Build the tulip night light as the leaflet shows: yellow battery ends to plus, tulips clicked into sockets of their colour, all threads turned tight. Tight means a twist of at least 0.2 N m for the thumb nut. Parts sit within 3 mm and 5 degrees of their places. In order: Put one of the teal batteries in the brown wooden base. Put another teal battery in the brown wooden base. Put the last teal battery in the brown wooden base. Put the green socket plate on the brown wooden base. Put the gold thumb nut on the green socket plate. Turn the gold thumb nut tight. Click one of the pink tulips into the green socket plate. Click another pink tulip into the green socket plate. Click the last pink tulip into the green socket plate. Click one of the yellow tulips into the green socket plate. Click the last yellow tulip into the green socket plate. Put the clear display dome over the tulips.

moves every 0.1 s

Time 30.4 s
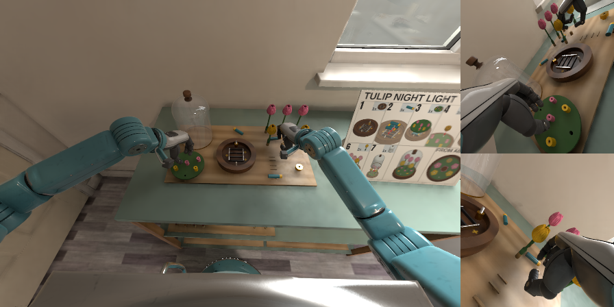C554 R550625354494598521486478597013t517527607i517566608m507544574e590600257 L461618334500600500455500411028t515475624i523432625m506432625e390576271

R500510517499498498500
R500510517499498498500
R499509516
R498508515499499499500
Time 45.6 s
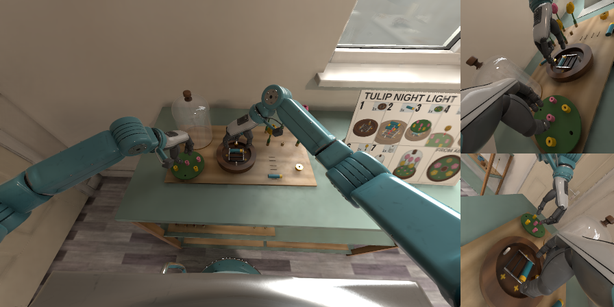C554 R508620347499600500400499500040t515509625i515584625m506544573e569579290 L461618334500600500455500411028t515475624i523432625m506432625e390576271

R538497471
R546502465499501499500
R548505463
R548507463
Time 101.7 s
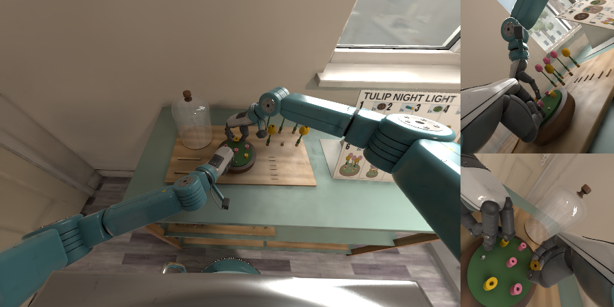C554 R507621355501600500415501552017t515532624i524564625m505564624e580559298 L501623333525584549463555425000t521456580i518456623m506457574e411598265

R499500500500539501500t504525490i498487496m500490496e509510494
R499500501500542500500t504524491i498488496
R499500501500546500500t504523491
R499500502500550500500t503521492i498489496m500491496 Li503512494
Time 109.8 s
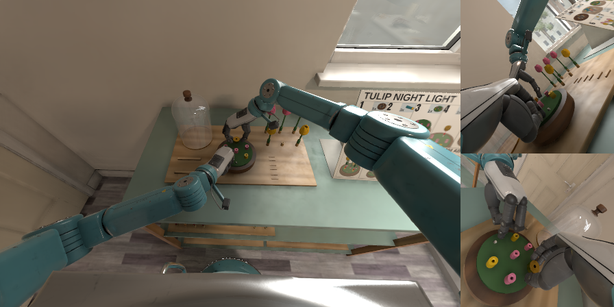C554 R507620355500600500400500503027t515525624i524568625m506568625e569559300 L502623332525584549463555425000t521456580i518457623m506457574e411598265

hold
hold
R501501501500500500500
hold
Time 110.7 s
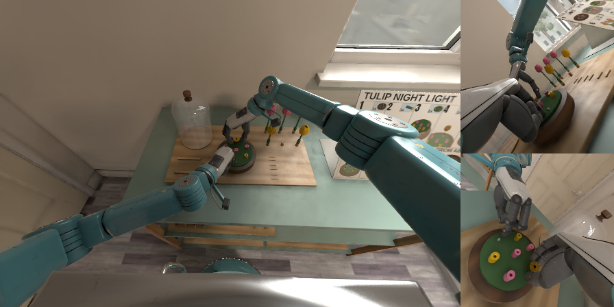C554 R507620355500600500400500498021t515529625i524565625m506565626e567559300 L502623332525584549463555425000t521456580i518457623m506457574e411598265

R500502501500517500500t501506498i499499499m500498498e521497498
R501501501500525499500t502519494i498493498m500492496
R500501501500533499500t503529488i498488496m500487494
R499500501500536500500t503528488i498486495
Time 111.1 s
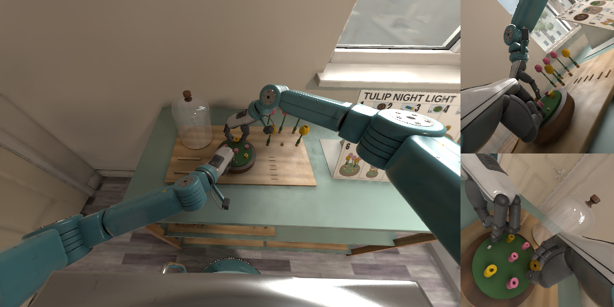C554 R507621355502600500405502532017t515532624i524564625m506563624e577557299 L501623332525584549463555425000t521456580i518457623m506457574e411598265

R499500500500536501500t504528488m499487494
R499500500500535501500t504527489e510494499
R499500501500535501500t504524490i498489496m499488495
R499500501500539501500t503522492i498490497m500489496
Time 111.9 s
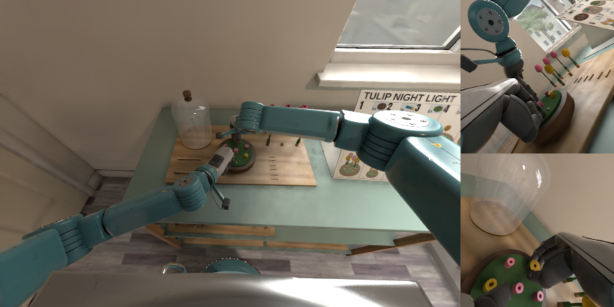C554 R507621355500600499497501600017t515531624i524564624m506563624e573558299 L501623332525584549463555425000t521456580i518457623m506457574e411598265

R500500502500556499500
R501500502500550499500
R501500501500539499500e459501498
R501500501500525499500
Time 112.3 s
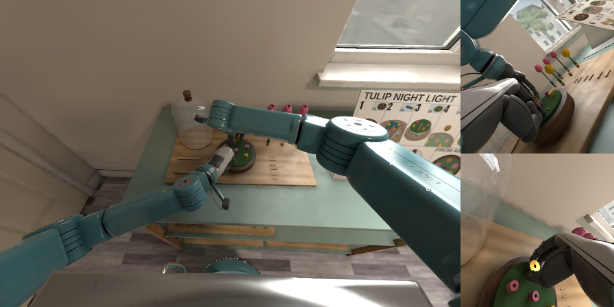C554 R507621355499600500561501579017t514531624i524563625m507563624e555561299 L502623332525584549463555425000t521456580i518457623m506457574e412598265

hold
Rt504518494i499494498m499493497
hold
hold
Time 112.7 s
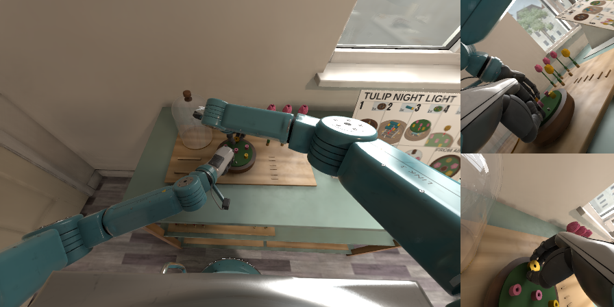C554 R507621355499600500568500573017t514531624i524563625m506563625e552561299 L502623332525584549463555425000t521456580i518457623m506457574e411598265

R502500501499498499500t502509498i499497499m500496499
R502500501499493499500t499500500i500499500m501500500
R501500501499482500500t500499500i500501500m501501500
R501500501499470500500t500499500i500502500m500502500
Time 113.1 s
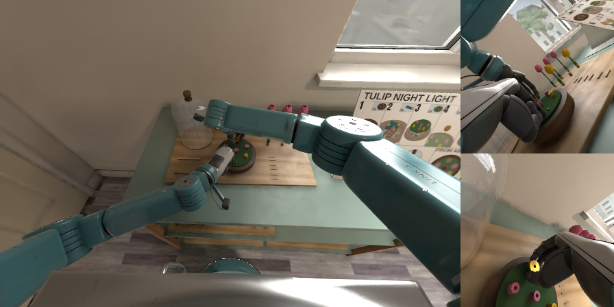C554 R507620355500600500559500581020t514529624i524564625m506564625e556561299 L502623332525584549463555425000t521456580i518457623m506457574e412598265

R501501501499459500500t500499500i500502500m500503500e541494502
R501501501500452500500i500502500
R501501500499449500500t499500499i500501500m500501500
R501501500499449500500t499500499i500499500e537489497
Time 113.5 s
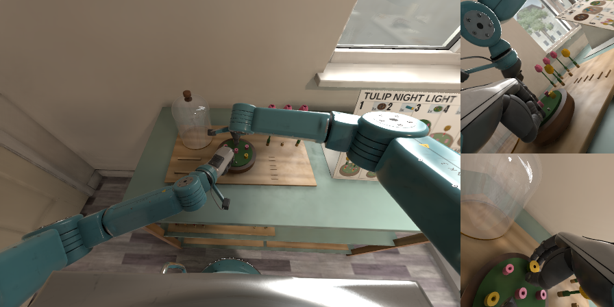C554 R507621355500600500497500600024t515527624i524566625m506567625e573559299 L501623332525584549463555425000t521456580i518457623m506457574e411598265

R501501501499449500500i500499500
R501501500499450500500t500499500i500501500e519484500
R501500501499456501500m500501500
R500500502500463501500
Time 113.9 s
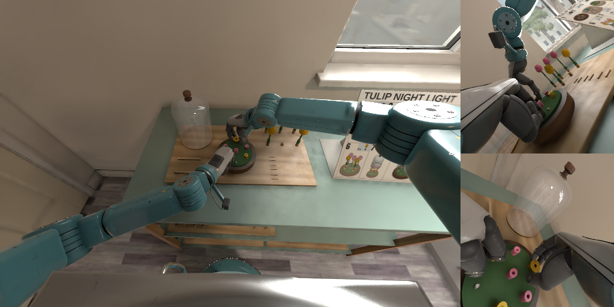C554 R507620355501600500438501578024t514527624i524567625m506567625e582553299 L501623332525584549463555425000t521456580i518457623m506457574e411598265

R500500502500466501500
R500500502500466500500
R500500502500464500500t501499500
R500501501500464500500t501499501
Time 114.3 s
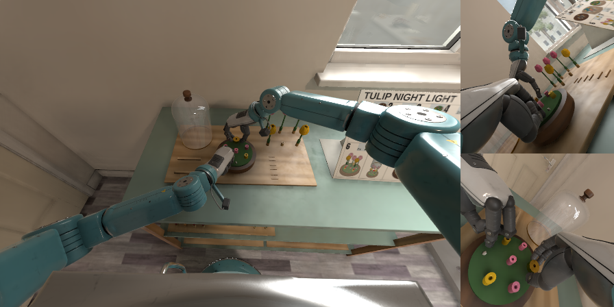C554 R507620355501600500405501532025t514527624i524567625m506567625e578556299 L501623332525584549463555425000t521456580i518457623m506457574e411598265

R499501500500467500500i500501501
R499501500500472500500
R499501500500484500500
R500501500500494500500
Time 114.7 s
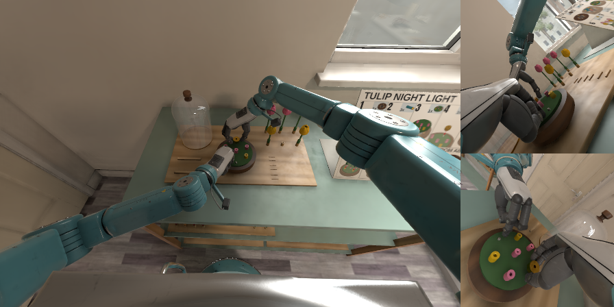C554 R507620355500600500400500494027t515526625i524568626m506567625e566558300 L502623332525584549463555425000t521456580i518457623m506457574e412598265

hold
hold
R499501501500502500500t500504500i500495500m500498501
R500501501500505500500t500505500m500496501
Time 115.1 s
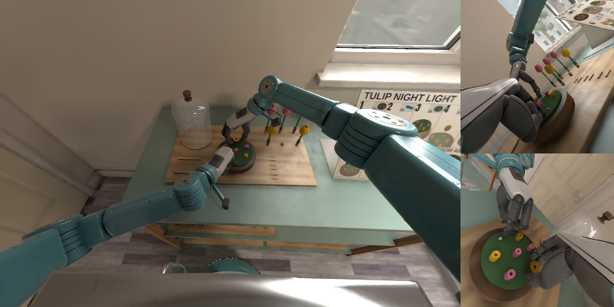C554 R507620355500600500400500494026t515527625i524567626m506567625e566558300 L502623332525584549463555425000t521456580i518457623m506457574e411598265

R501501501500511499500m500495500
R500501501500517499500t501508497i499496498m500497498
R500501501500525500500t502514495i498493497m500495497
R500501501500532500500t502512496i499495498m500497498e528490497
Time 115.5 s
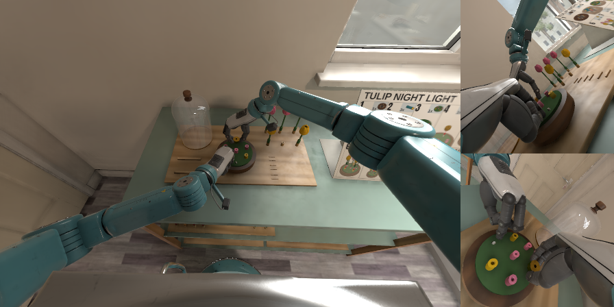C554 R507621355501600500402501519018t515530624i524563625m506564625e574558299 L502623332525584549463555425000t521456580i518457623m506457574e411598265

R500500501500535501500t502516495i499492498m500494498
R500500501500536501500t503525490i498487495m499489495
R499500501499535501500t504529488i497484494m499487494e508491500
R499500501499535501500
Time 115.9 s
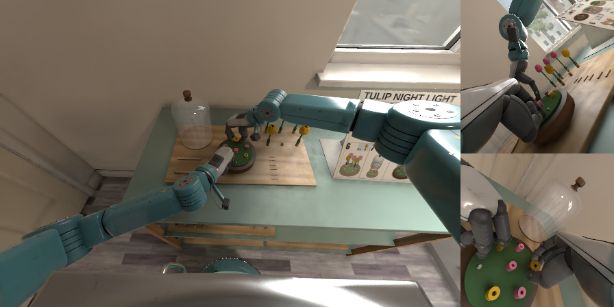C554 R507621355501600500423501564016t514532623i524563625m506564624e581553299 L501623332525584549463555425000t521456580i518457623m506457574e411598265

R500500501500539500500t504527489i497485495m500488495
R500499502501543500500t504526490i497486496
R500499502501547500500t504524491i498487496m500489496
R500499502500552500500t504522492i498488496m499491496
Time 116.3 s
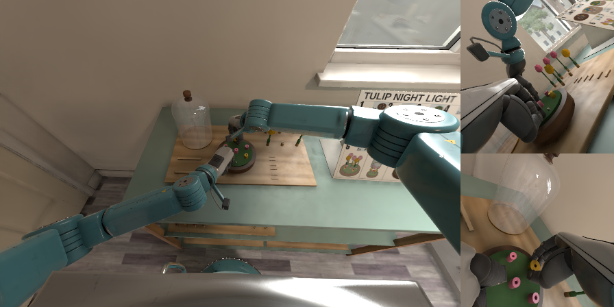C554 R507621355500600500473500596016t514532624i524563625m506564624e577556299 L502623332525584549463555425000t521456580i518457623m506457574e411598265

R500500502500555500500t504519494i498490497m499493498e459509504
R500500502501556500500t503516495i498492497m500494498
R501500502501551499500t503514496i498493498m500495499
R501500501500540499500t503513496i499494498m500497498
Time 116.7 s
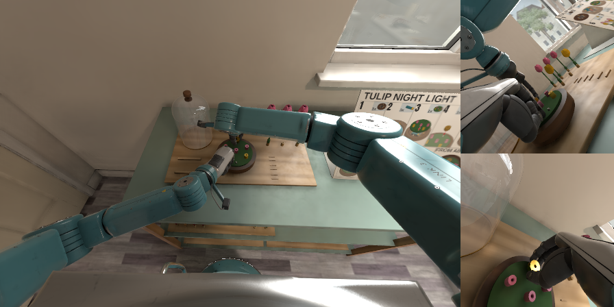C554 R507621355499600500549500587017t514530624i524562625m506563625e559560300 L502623332525584549463555425000t521456580i518457623m506457574e412598265

R501500500500527499500
R501500501500513500500m500497498
R501500501500504500500t502516495i498492497m500495498
Rt503521493i498489497m500493498
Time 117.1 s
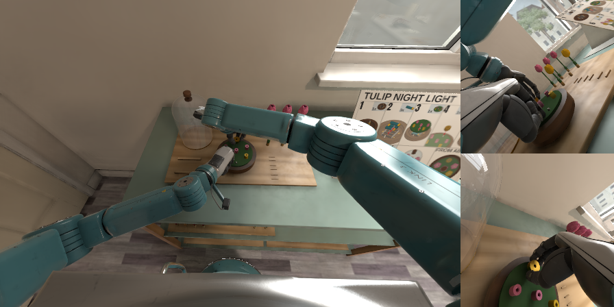C554 R507621355500600500569500572017t515531624i524563625m506563624e552561299 L502623332525584549463555425000t521456580i518457623m506457574e412598265

Rt503522492i498489496m500492497
R500500501500498500500t502514496i499493498m500496498
R500500501500496500500t500502500i500499500m500500499e504495502
R501500501500489500500t500499500i500501500m500501500
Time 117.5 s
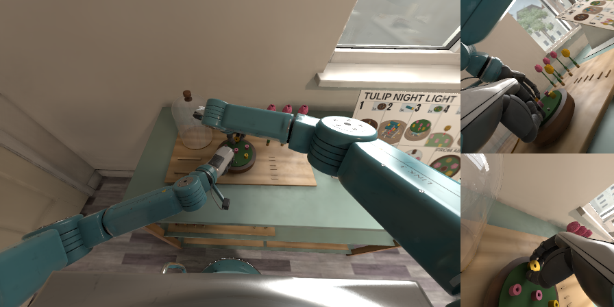C554 R507621355500600500568500574018t515530624i525563625m506563624e552561299 L502623332525584549463555425000t521456580i518457623m506457574e411598265

R501500501499477500500t500498500i500502500m500502500
R500500501499466500500t500499499i500503499m500503500
R500501501500456500500i500502500
R500501500500449500500m500501500e546491500
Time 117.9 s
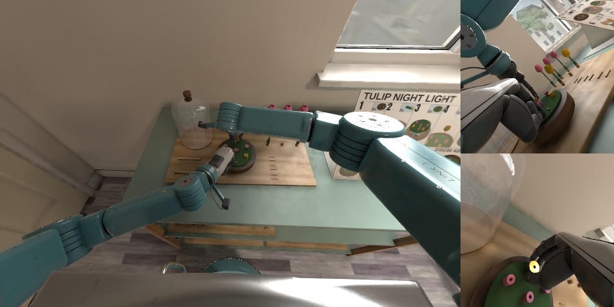C554 R507621356500600500529500596024t515527624i525566625m506566624e565559300 L502623332525584549463555425000t521456580i518457623m506457574e411598265

R500501500499446500500m500499500
R500501500499448500500m500499500
R500501500499451501500e526488497
R499500499499454501500e515482500
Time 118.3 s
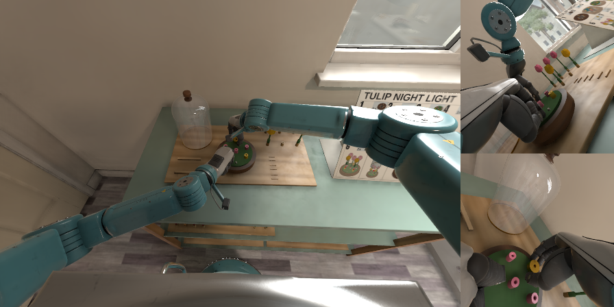C554 R507621355501600499457501590023t515527624i525566625m506565624e579555299 L501623332525584549463555425000t521456580i518457623m506457574e411598265

R499500500500459501500t500499501i499501500m500501501
R500500501500464501500
R500500501500467501500
R499500501500466501500i500501500m500501500
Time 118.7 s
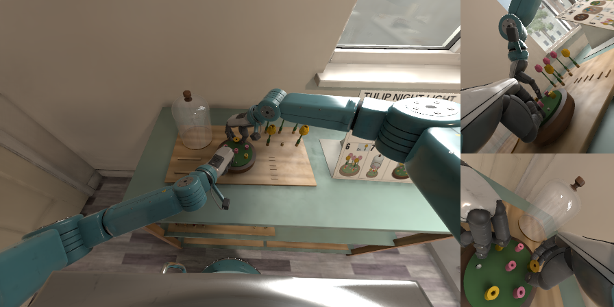C554 R507621355501600500416501555025t515526624i524567625m506566625e580552299 L501623332525584549463555425000t521456580i518457622m506457574e411598265

R499500501500464500500
R499501501500464500500
R499501501500467501500
R499501500500471501500
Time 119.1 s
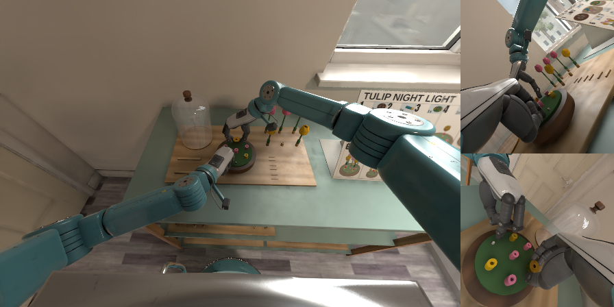C554 R507621355500600500400500508026t515526625i524568625m506567625e570558300 L501623332525584549463555425000t521456580i518457623m506457574e411598265

R500500500500481500500t500499500m500501501
hold
hold
R500501501
